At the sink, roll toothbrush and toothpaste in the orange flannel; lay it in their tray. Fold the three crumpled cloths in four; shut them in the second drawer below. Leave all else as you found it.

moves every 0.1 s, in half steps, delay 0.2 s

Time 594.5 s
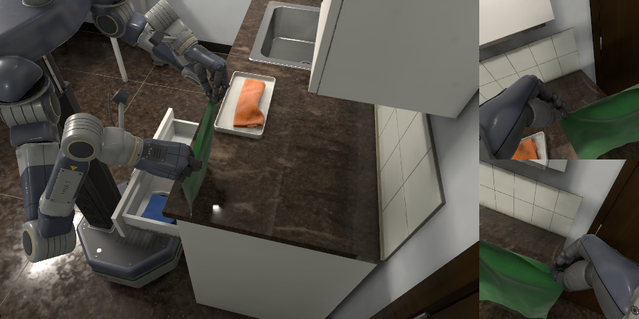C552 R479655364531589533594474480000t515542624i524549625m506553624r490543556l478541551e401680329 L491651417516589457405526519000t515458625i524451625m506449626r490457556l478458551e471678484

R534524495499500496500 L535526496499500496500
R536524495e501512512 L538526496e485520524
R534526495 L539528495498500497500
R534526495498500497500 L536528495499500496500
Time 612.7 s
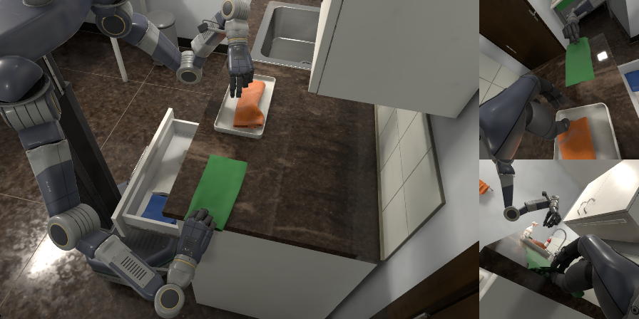C552 R483709359524557579517418555001t515539624i524555626m506554626r490540567l479539560e406693343 L503677457501600491486509599026t515474624i524433625m506433625r490460566l479461560e461690502

Rt500505500i500494499m500494499
Rt500504499i499497499m500497498
Rt500513496i498494498m499493496r500500499l500500499
Rt501520493i497491497m499489494r500500497l500500497
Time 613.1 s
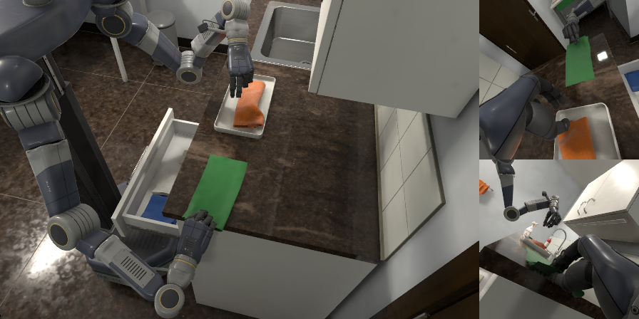C552 R483709359524557579517418555000t515536626i525551626m507552627r490540566l479539560e406693343 L503677457501600491486509599026t515474624i524433625m506433625r490460566l479461560e461690502

Rt502522492i497490496m499488494
Ri497490496r500500497l501500497
Rr500500497l501501497
hold
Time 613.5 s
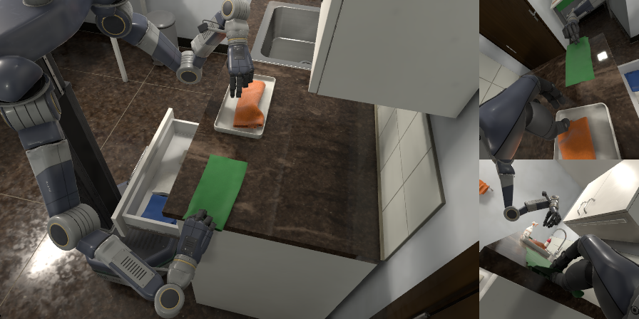C552 R483709359524557579517418555000t515537625i524550625m509552627r490540563l479539557e406693343 L503677457501600491486509599026t515474624i524433625m506433625r490460566l479461560e461690502

R498496504498500501500r500500497l500500498 L497498502
R499492508494500502500r500500497l500500498 L496498505e500496510
R500486510487500503500l500500498 L499498508e501494517
R502478516482498503500r500501498l500501498 L500498513e502494519
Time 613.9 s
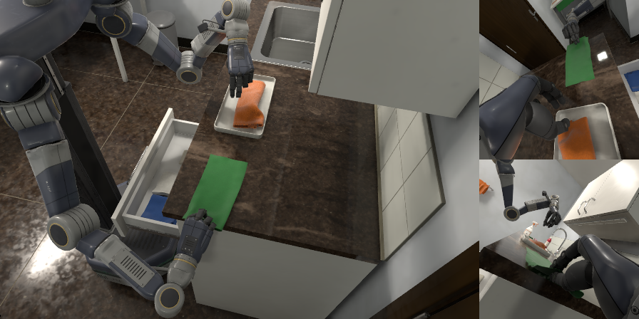C552 R483709360523558578518419555000t515537625i524550626m509552627r490540560l479540554e406693343 L503677457501600491486509599026t515473624i524433625m506433625r490460566l479461560e461690502

R503474520479498506500 L499498516e502496519
R504472522476500508500l500501499 L499498516500502500500e501494517
R504470525475500507500r499501499l500501499 L501498517e500492520
R503472528475498507500 L502498519e500494520
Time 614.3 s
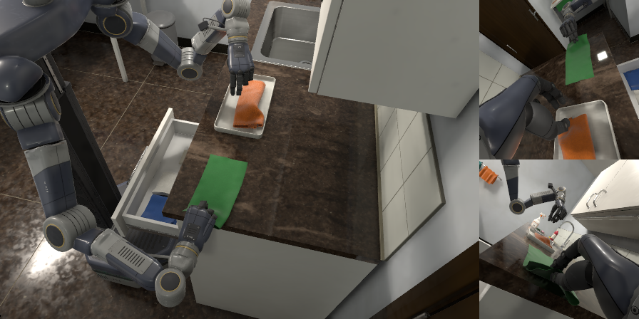C552 R484705363520570569520428567000t515537625i524550626m509552627r491541558l479541552e404693342 L503677460501600491486509599026t515474624i524433625m506433625r490460566l479461560e461689507

R503474528473498508500r499501499 L500498520e500494520
R506474528473498508500r500502499 L500498520500502500500e499492521
R507474530475500507500 L500498520e499492521
R507474532475500507500 L501498522e497492520
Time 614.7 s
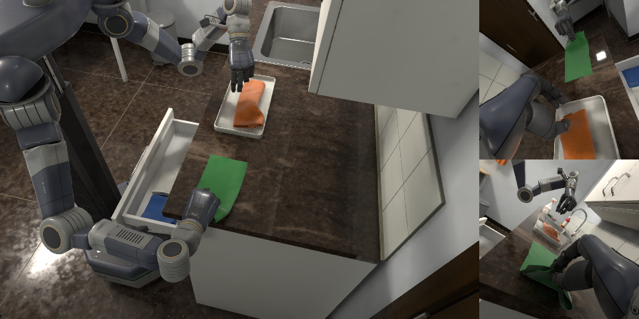C552 R485700368515583553523445580000t515537625i524550626m509552627r490542557l478542551e404690339 L504676464501600491487509599026t515474624i524433625m506433625r490460566l479461560e461688511

R507474532473500508500 L500496520e497492520
R508476534472498506500 L500496520500502500500e499492521
R508480537472498506500 L500498520e499492521
R508484537473498508500 L501498517e497492520
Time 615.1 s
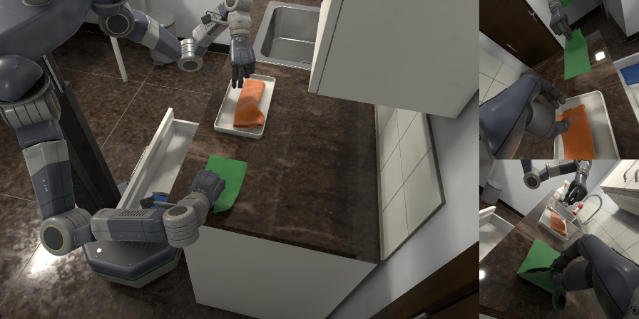C552 R487695374509593535525464590000t515537625i524550626m509552627r490543556l478542551e408685336 L504676468501600491488509599026t515473624i524433625m506433625r490460566l479461560e460686516

R508488534475500507500t502522492 L499498516e498492517
R507492535475500507500 L499498516e498492517
R507496535475498507500 L498498511e498492517
R508496537475498507500 L499498508e498492517
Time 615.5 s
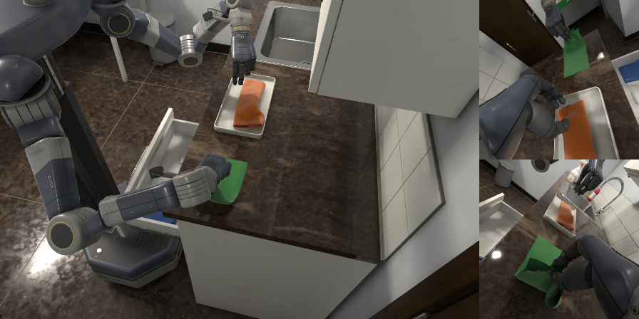C552 R489692381504599516526484595000t515537625i524550626m509552627r490543556l478542551e415678333 L505676472501600491488509599026t515474624i524433625m506433625r490460566l479461560e459685520

R508496537476498505500 L499498506500502500500e500492513
R508498537476498505500 L498498504
R508498537476500505500
R507498535476500505500
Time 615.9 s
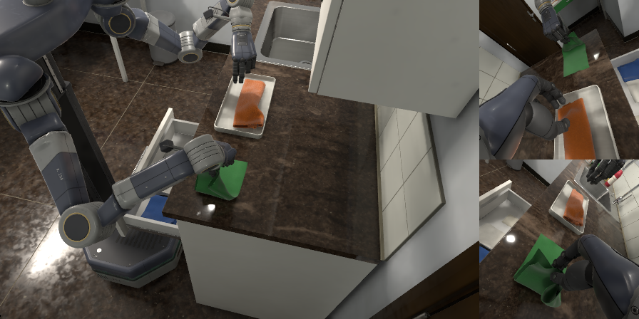C552 R491692388499600496525504597000t515537625i524550626m509552627r490543556l478542551e424671334 L505676474501600491489509599026t515474624i524433625m506433625r490460566l479461560e459683524

R507500535478500504500
R507504535478500504500
R508506534476500505500e547462529
R508512534476500505500
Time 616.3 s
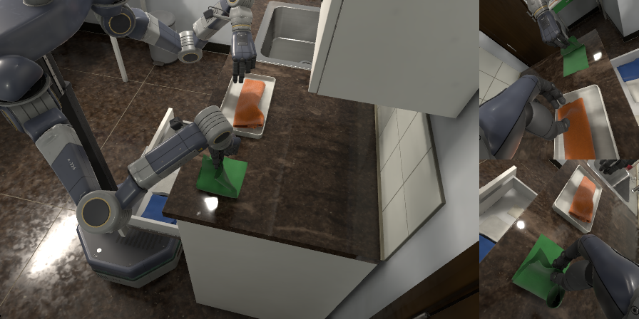C552 R493692396494598479524522595000t515537625i524550626m509552627r490543556l478542551e434664338 L505676474501600491489509599026t515474624i524433625m506433625r490460566l479461560e458683524

R507516535476500505500
R505518534476500505500
R506520531478500504500
R503520528481498505500
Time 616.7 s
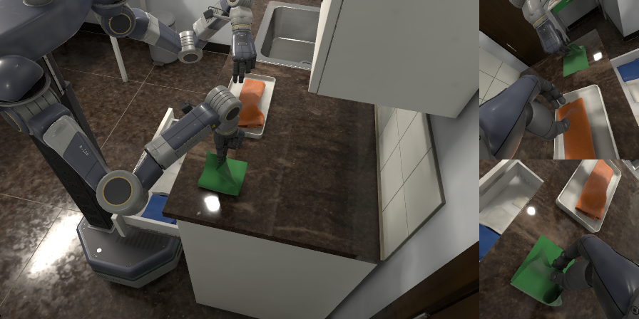C552 R495694402490592463523538590000t515537625i524550626m509552627r490543556l478542551e444657345 L505676474501600491489509599026t515474624i524433625m506433625r490460566l479461560e458683524

R504520525482498503500
R504520525482500503500
R504520525482500503500
R503522523482500503500
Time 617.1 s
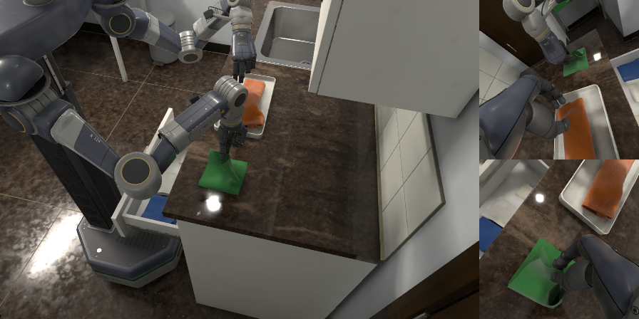C552 R497699409487584447520554582000t515537625i524550626m509552627r490543556l478542551e451654355 L505676474501600491489509599026t515474624i524433625m506433625r490460566l479461560e458683524

R501522522484500505500
R502520519485500504500
R502518516487500503500
R501514512488500501500
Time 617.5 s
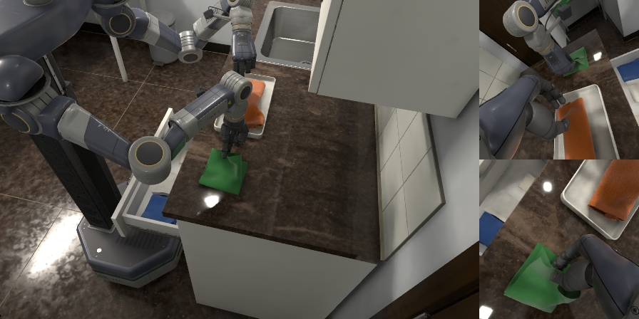C552 R498704413484576437518565574000t515537625i524550626m509552627r490543556l478542551e456653365 L505676474501600491489509599026t515473624i524433625m506433625r490460566l479461560e458683524

R499510506493500500500
R498504501
hold
hold
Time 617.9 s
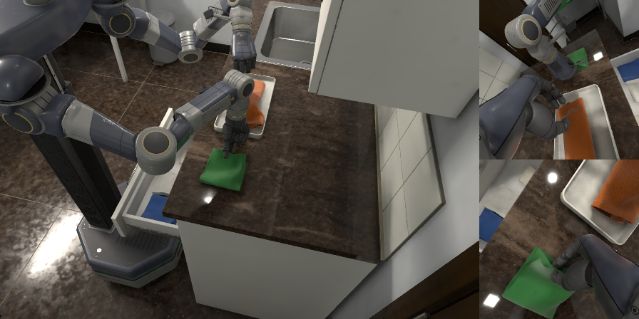C552 R498707416483571431517571568000t515537625i524550626m509552627r490543556l478542551e458653372 L505676474501600491489509599026t515474624i524433625m506433625r490460566l479461560e458683524

hold
hold
R496500498
R496500495 L498498497
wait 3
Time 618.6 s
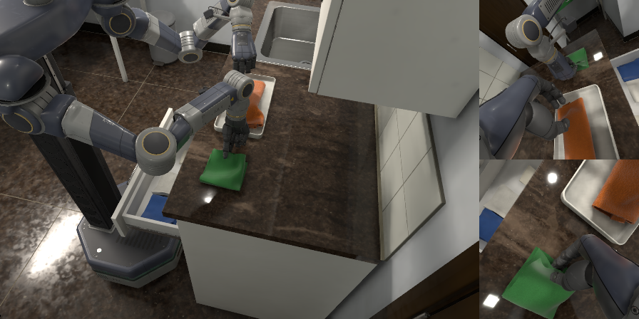C552 R498707415483571432518570569000t515537625i524550626m509552627r490543556l478542551e458653372 L505676474500600491489509599026t515473624i524433625m506433625r490460566l479461560e459683524

R498500504
R499502508498500501500
R500502510
R500502510497500500500
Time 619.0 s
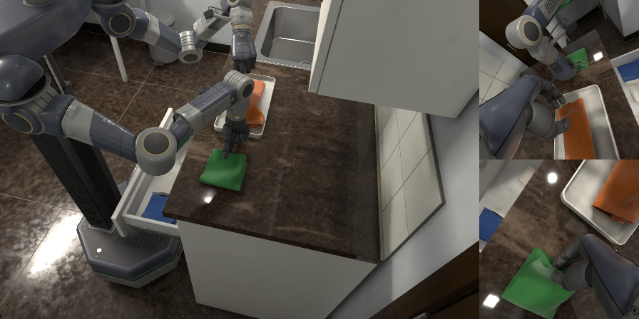C552 R498707416483571432517571569000t515537625i524550626m509552627r490543556l478542551e458653372 L505676474501600491489509599026t515474624i524433625m506433625r490460566l479461560e459683524

R500502510
R499502508
hold
R497500500
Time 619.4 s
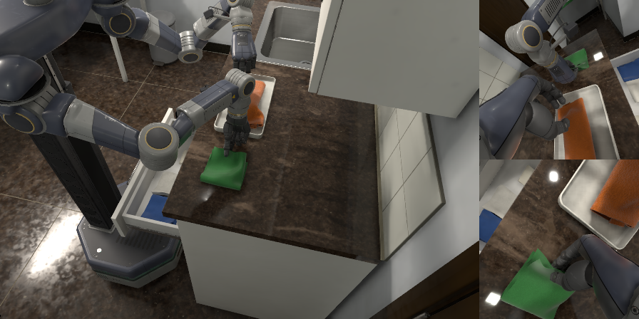C552 R499708418483570430517572567000t515537625i524550626m509552627r490543556l478542551e459653375 L505676474501600491489509599026t515474624i524433625m506433625r490460566l479461560e459683524

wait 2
R497498500
R498496501t502517494i498494497m497491495r500499502l500499501
R500496503t501504498i500507501m497502498r500499504l501498506
R498494504t500502499i500504500m498502498r500497507l501498505
R498494507t500492500i500512500m499511499r500498507l500499504e504490509
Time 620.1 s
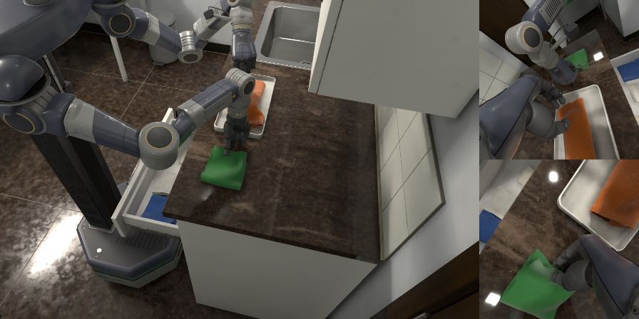C552 R499708419482570430517572567000t515537625i523550626m509552627r490543556l478541551e459653376 L505676474501600491489509599026t515473624i524433625m506433625r490460566l479461560e459683524

R498494511t500495500i500505499m499505499r500499505
R500494513502500499500t500490500i500510500m499510500r500500502l500500502
R501494514504500499500t500497500i500502500m500502500r500500502
R500492510504500499500t500493500i500506500m500507500
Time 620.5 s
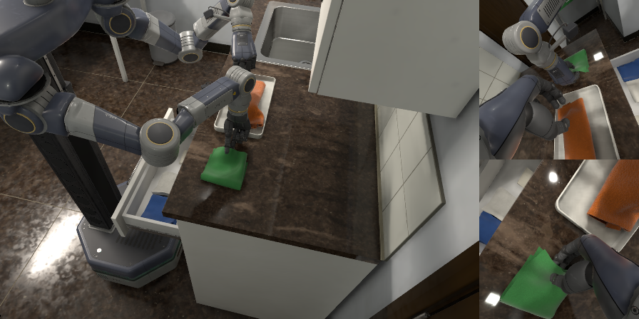C552 R499707421483570430517572567011t515534625i523560625m507560625r490540564l478539556e459652378 L505676474500600491489509599026t515474624i524433625m506433625r490460566l479461560e459683524

R499488506504500499500t500497500i500503500m500503500l500500502
R498484501506500498500t500496500i500504500m500504500
R496478498509500498500t500497500i500503500m500502500
R496470495510500497500
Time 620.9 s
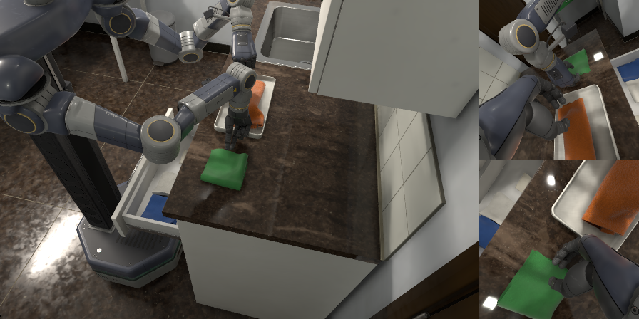C552 R500705424483572432518570570023t515528624i524565625m506566625r490540566l478539558e460651379 L505676474500600491489509599026t515473624i524433625m506433625r490460566l479461560e459683524

R495464494512500496500m500501500l501500500
R494460492515502496500
R494458492515502496500t500499500i500501500m500501500
R493462490515502496500
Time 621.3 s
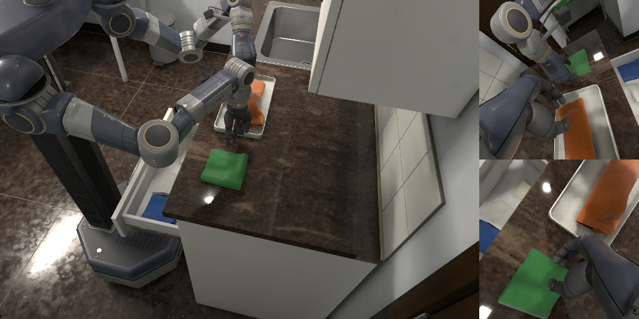C552 R500700423485577438519564575028t515525624i524568625m506568625r490540566l478539560e459650374 L505676474501600491489509599026t515474624i524433625m506433625r490460566l479461560e459683524

R492466489515502496500e492490466
R490470487515502496500e489498466
R488474484516504495500e486504463
R485476477516504495500
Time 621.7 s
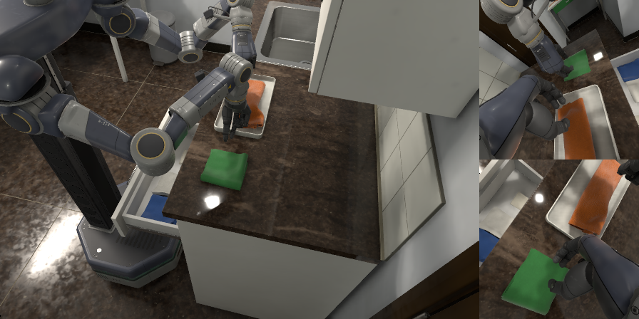C552 R499691422486584448522554581029t515525624i524569625m506569625r490540566l479539559e457649367 L505676474500600491489509599026t515474624i524433625m506433625r490460566l479461560e459683524

R483476468516504495500
R481478462516506495500
R478478459516508495500
R476478453516508495500
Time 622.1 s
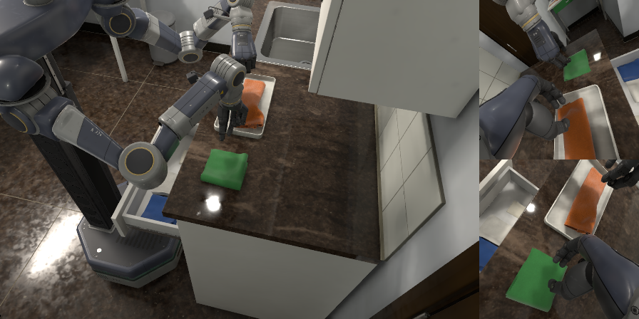C552 R496686418489591459526542587029t515525624i524569625m506569625r490540566l479539559e453651357 L505676474500600491489509599026t515474624i524433625m506433625r490460566l479461560e459683524

R476480448516508495500
R474482447518508494500
R476482445518510494500
R478484444516510495500e448520454
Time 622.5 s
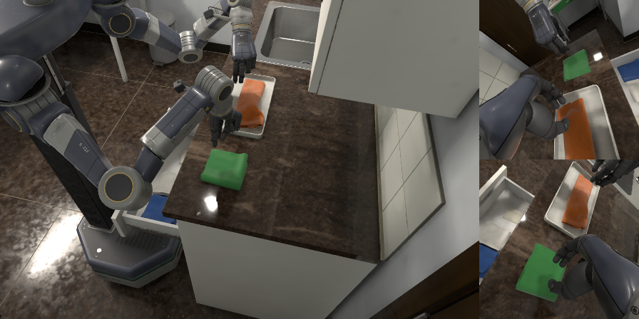C552 R492682408490595472533530590029t515525624i524569625m506569625r490540566l479539559e445655345 L505676473500600491489509599026t515474624i524433625m506433625r490460566l479461560e459683524

R478486444516510495500
R479486446515510493500
R480488447515510493500
R482490446515512493500
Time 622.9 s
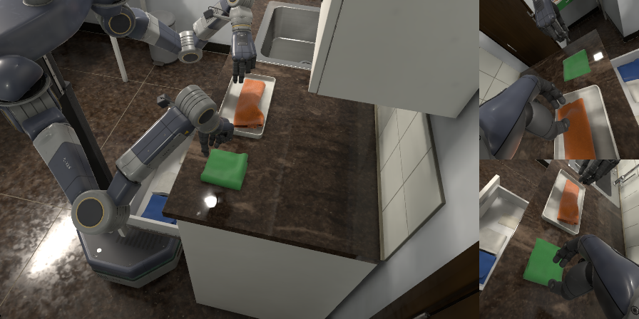C552 R487679396494599486541516590029t515525624i524569625m506569625r490540566l479539559e432661335 L505676473501600491489509599026t515474624i524433625m506433625r490460566l479461560e459683524

R482492443514512492500
R480490437514514492500
R479490433516516491500e437526483
R479492430514518489500
